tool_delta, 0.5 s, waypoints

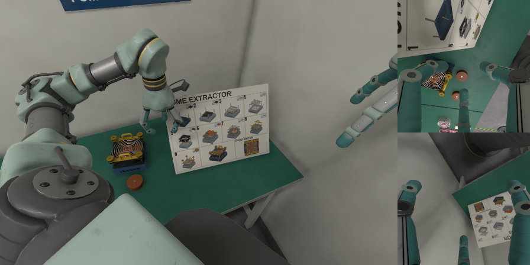R 307 213 217, 0 100 0, -79 0 62, 142, tips 0 -82 147, 71 41 147, -71 41 147. L -114 408 420, 0 100 0, 90 0 -43, 60, tips 0 38 146, 33 -19 147, -33 -19 146. Base. Head 38 46. Camera 645, 0 72 69, 100 0 0

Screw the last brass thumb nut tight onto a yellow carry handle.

R500499500500500500500 L539554518500500500499t500500500i499500500m500500500 B500500500
